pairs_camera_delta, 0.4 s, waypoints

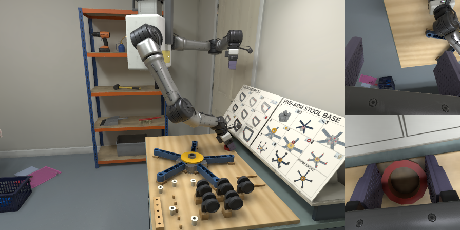R 347 184 1284, 51 79 33, 15 29 -94, 55. L 362 -293 1298, -1 96 29, -20 28 -94, 94. Base. Camera 1406, 1 -96 -29

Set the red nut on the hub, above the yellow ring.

R: position x=-6 y=-9 z=-4 grip=-10 | L: position x=+0 y=+0 z=+0 | base forward=+0 left=+0 turn_left=+0.0
